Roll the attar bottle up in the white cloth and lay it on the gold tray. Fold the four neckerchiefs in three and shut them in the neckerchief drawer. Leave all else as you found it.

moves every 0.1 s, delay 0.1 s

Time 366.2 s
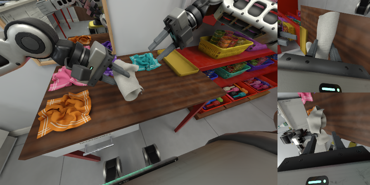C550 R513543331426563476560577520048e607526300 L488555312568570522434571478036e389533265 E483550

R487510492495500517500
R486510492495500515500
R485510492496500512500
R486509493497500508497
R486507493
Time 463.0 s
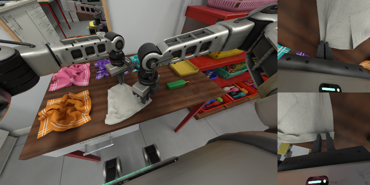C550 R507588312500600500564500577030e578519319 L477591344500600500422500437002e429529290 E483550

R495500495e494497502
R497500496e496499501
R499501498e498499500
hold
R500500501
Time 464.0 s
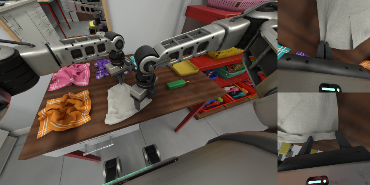C550 R505590309500600500564500577070e575518320 L477590344500600500422500437002e429529290 E483550

R499504499
hold
hold
R499504499499500500493
hold
R500503500
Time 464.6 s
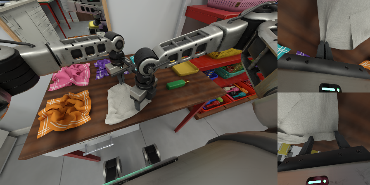C550 R505590309500600500564500577063e574518321 L477590344500600501422500437002e429529290 E483550

hold
R500504500500500500495
hold
hold
hold
R501503500499500500494
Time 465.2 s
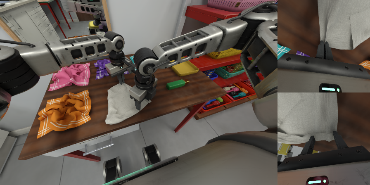C550 R505590309500600501564499577058e574518320 L477590344500600501422500437002e429529290 E483550

hold
hold
hold
R501504500500501500495
R501504501
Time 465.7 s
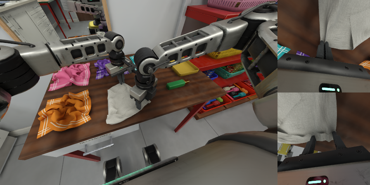C550 R505590309500600501564500577048e575518320 L477590344500600501422500437002e429529290 E483550

hold
hold
R501504500499500500494
hold
R501504500
hold
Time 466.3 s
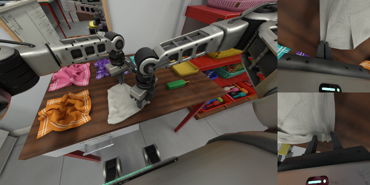C550 R505590310500600500564500576042e575519320 L477590344500600501422500437002e429529290 E483550

R501504500500500500495
hold
R501504500
hold
R501504500499500500494
hold
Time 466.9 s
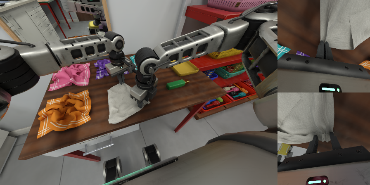C550 R505590310500600501564500577037e575519320 L477590344500600501422500437002e429529290 E483550

R501504500
hold
R501504500499500499494
R501504501
hold
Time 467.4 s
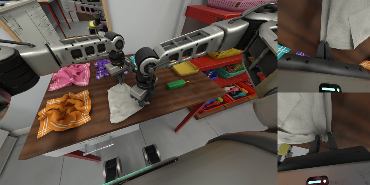C550 R506590310500600500564500577025e575519320 L477590344500600501422500437002e429529290 E483550

hold
R501504500500500500495
hold
R501504500
hold
R501504500499500500494
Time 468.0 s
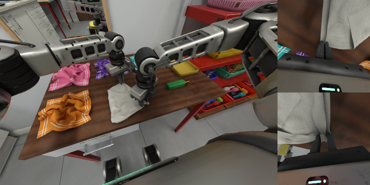C550 R506590310500600501564499577020e575519320 L477590344500600501422500437002e429529290 E483550

hold
R501504500
hold
R501504500500500500495
hold
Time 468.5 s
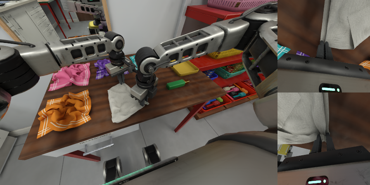C550 R506590310500600500564500577011e575519320 L477590344500600501422500437002e429529290 E483550

hold
hold
R501504500499500500496
hold
hold
hold
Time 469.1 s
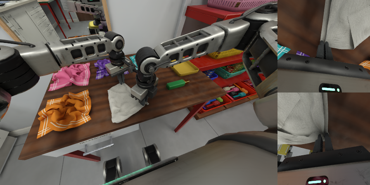C550 R506590310500600500564500577008e576519320 L477590344500600501422500437002e429529290 E483550

hold
R501504501
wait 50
R503488502500498500500 L498487498499497500500
R504472503500495500500 L497471495499494500500
R504462503500493500500 L496460493500491500500
R505461502500492500500 L495460491500490500500e490476496
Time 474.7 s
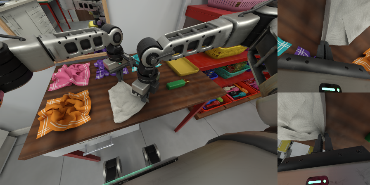C550 R507581311500600500559500580008e578514318 L476580342500600500427500432002e427524289 E483550

R505463503500490500500 L494464489500489500500
R505465503500489500500 L494466486500487500500
R506468503500488499500 L493469483500485500500
R506469502500487499500 L493470481499484500500
R506471502500485500500 L493471480499483500500
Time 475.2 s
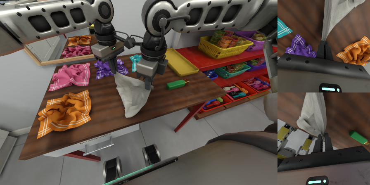C550 R510564312500600500544500590008e582509315 L472564335500600501444500417002e421515286 E483550

R506473502499485500500e506490494 L494473479500482500500e486482490
R506475502499485500500e505490494 L495474479500482500500e487482489
R505476502500485500500 L496475479499483500500e490484490
R504478503500486500500 L498477479499483500500e492486491
R504480503500486500500 L500478479500483500500e493486491
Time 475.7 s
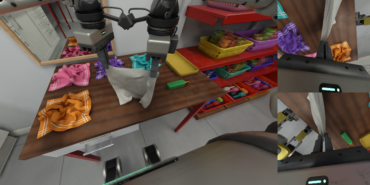C550 R513550314500600500518500598008e585504312 L470550324500600500473500404002e414506281 E483550

R504481503500485500500 L502479478500482500500e494485491
R504482502500484500500 L503480477500482500500
R503483502500485500500 L504480477500481500500
R503485502500485499500 L504481476499481500500
R503485503500485499500 L505483477499483500500
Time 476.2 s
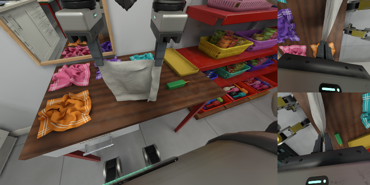C550 R515540315500600500490500600008e586502311 L471539312500600501506501400002e410499276 E483550

R503487503500486500500 L504484478500484500500
R502489502500488500500 L504486481500486500500
R502491501500491500500 L503488485500488500500
R501494501500495500500 L501494491499493500500
L500498497
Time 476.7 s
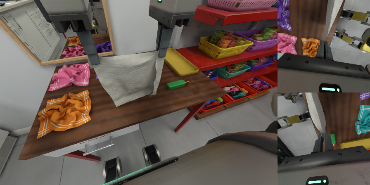C550 R516534316500600500469500595008e585501311 L473531302500600500531500405002e409492272 E483550

hold
L500500500500500500500
L500500500
hold
hold
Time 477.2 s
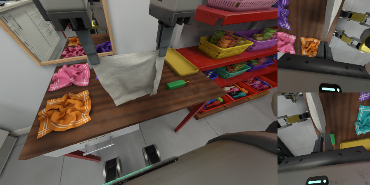C550 R516534316500600500469500595008e585501311 L473531302500600500531500405002e409492272 E483550

hold
hold
hold
hold
hold
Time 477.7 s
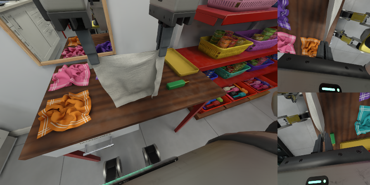C550 R516534316500600500469500595008e585501311 L473531302500600500531500405002e409492272 E483550

hold
hold
hold
R503511491 L503509491e498499498
R505522483 L506519483e496502498
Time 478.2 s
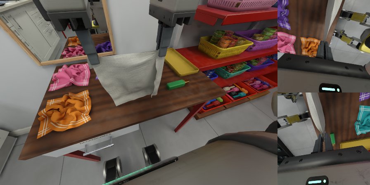C550 R516534316500600500469500595008e585501311 L473531302500600500531500405002e410492272 E483550

R504528486 L505525486e495506500
R501528496500499500500 L501526497
R497528509 L497527510
R494527517 L494528518
R493526520500500500500 L492527522
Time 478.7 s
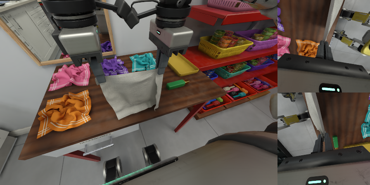C550 R517549314500600500468500595008e588506312 L474545300500600500531500405002e408496273 E483550

R494525520e496509505 L493526521
R494524520e495508505 L493526521
R494523519 L493526521
R493523519 L493525522
R493523520 L493525522
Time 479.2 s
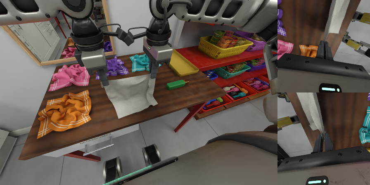C550 R513562324500600500469500595008e585512315 L470559311500600499531500405002e407505277 E483550

R494523520 L492525522
R494523519 L492525521
R494523519 L493525521e504511505
R494523519 L493525521
R493522519 L493525522
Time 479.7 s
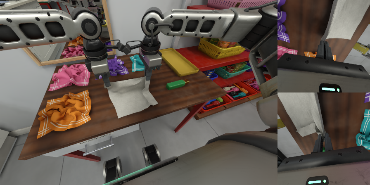C550 R510575336500600500469500595008e580519318 L466574324500600500531500405002e409514280 E483550

R493522519 L492525522
R493523521 L492525523
R493522522 L492524524
R493520521e485506505 L492522524
R494518520 L493519521
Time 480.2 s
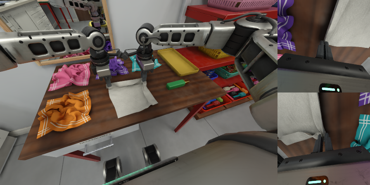C550 R506586346500600500469500595008e574524321 L462586335500600499531499405002e412521283 E483550

R496513512 L495514513
R499508505 L498509505
R500504501 L500504501
hold
L500502500
hold
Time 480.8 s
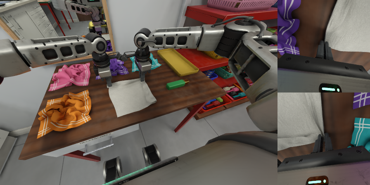C550 R504590350500600500468500595008e570526322 L461590340500600500531500405003e415525285 E483550

R501504501500500500509 L500502500500500500510
R500504502 L499502502500500500507
R499503504500500500510 L499502503500500500503
R499503505 L499502503
R499503504500500500508 L499502503500500500507
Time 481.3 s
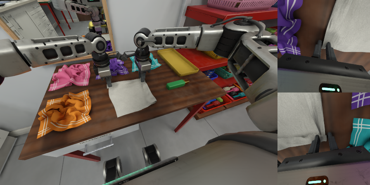C550 R504590352500600500468500595026e569526322 L460590341500600500531500405016e415525285 E483550

R499503505 L499502504
R499503505500500500509 L499502504500500500506
R499503505 L499502504
R499503504500500500508 L499502503500500500506
R499503505 L499502503
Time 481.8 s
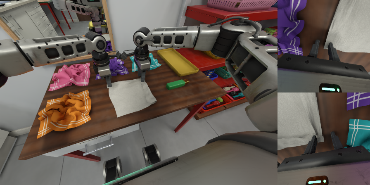C550 R503590354500600500468500595052e568526323 L460590343500600500531500405035e416525286 E483550

R499503505501500500509 L499502504500500500507
R498503505 L499502504
R498503505500500500508 L499502504500500500506
R498503506 L499502504
R499503505 L499502503
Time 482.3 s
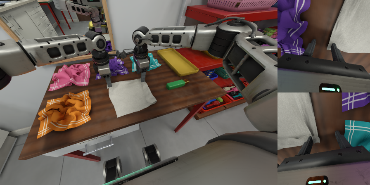C550 R502590356500600499468501595070e566526323 L459590345500600500531500405048e418526286 E483550

L499502502
hold
hold
hold
R501490501 L499489500e499489499
R502479501 L498477500e498485499
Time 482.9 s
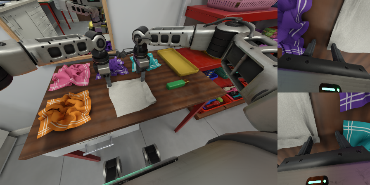C550 R503589357500600499468501595069e565526323 L459589345500600500531499405048e418524286 E483550

R503474500 L497472499e497484498
R507477499501500500496 L496477498500499500500
R517484496 L494483496500497500500
R527488491500500500494 L492486495500495500500
R537492486 L490490493500492500500
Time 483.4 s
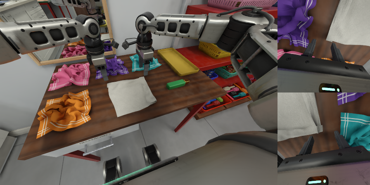C550 R508579356500600500468500595059e570521322 L456578344500600500534500406048e416519285 E483550

R544493484500500500493 L488492492500490500500
R548494482 L487493491500489500500
R547495481500500500495 L488493491500490500500
R541496483 L490495492500491500500
R533496487e526498481 L491496493500492500500
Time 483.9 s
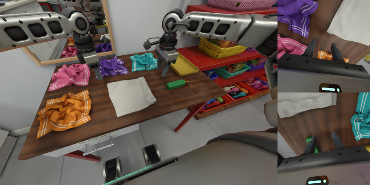C550 R531575347499600501468499595047e592521312 L450574340500600500550500414048e409516281 E483550

R519498493499500499500
L498499499
hold
R500500500
R503501498
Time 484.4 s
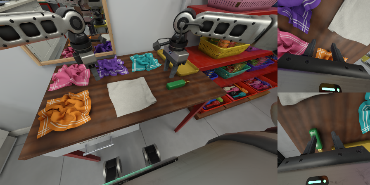C550 R538575344500600500468500595047e600521307 L448573338500600500555500416048e406515279 E483550

R517504492
R532508486
R532511486
R523513490
R512517495
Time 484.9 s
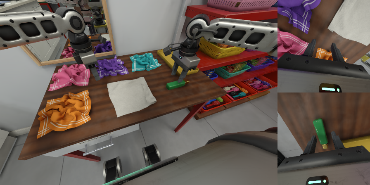C550 R549578339500600500468500595047e608523299 L448573338500600500555500416048e406515279 E483550

R505520498
R501519499
R500516499
R500510500
hold
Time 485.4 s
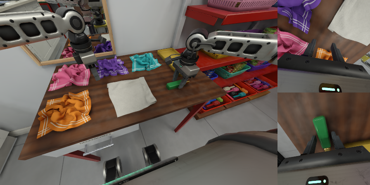C550 R551588338500600500468500595047e610526297 L448573338500600500555500416048e406515279 E483550

hold
hold
R500500500500500500497
hold
R500500500500500500497
hold
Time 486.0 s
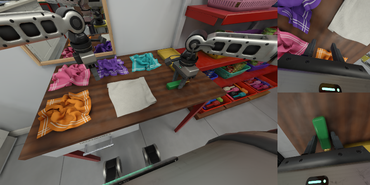C550 R551588338500600500468500595041e610526297 L448573338500600500555500416048e406515279 E483550

R500500500500500500497
hold
R500500500500500500497
hold
R500500500500500500497
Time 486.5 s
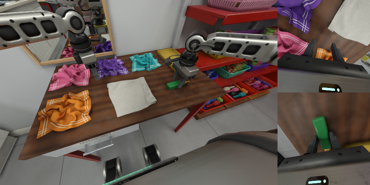C550 R551588338500600500468500595035e610526297 L448573338500600500555500416048e406515279 E483550

hold
R500500500500500500497
hold
R500500500500500500497
hold
R500500500500500500497
R500500500500500500497
R500500500500500500497
R500500500500500500497
R500500500500500500497
R499493500500500500497 L499500496500497500500
R496482499500500500497 L497500488500493500500
R492475499500500500497 L494500481500489500500
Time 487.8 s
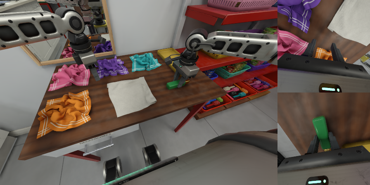C550 R551585338500600500468500595032e610525297 L448573336500600500559500419048e404515278 E483550

R491475499500500500497 L494500478500487500500
R488480499500500500497 L494500477500487500500
R483487497500500500497e490491510 L494500477499486500500
R476492496500500500497 L494500477499486500500
R471495495500500500497 L494500477500485500500e486494485
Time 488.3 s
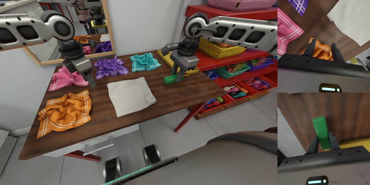C550 R544576337500600500468500595032e607522300 L445573325500600500575500434048e397514272 E483550

R467496494500500500497 L494500477500485500500
R464496493500500500497 L495500476499485500500
R462497492500500500497 L497500477499485500500
R461497492500500500497 L499500478500484500500
R463498492500500501497 L501500479500484500500
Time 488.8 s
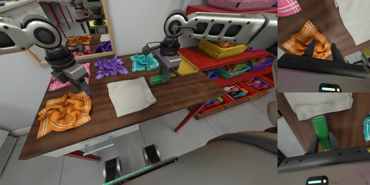C550 R523574333501600500468500595032e592519312 L442573312500600500592500460048e389512263 E483550

R465499492500500501497 L503500480500484500500
R465501492500500500497e471494514 L505501481500484500500
R462503492500500500497 L506502481500484500500
R462505492500500500497 L506502481499484500500
R463507491500500500497 L506503481499484500500
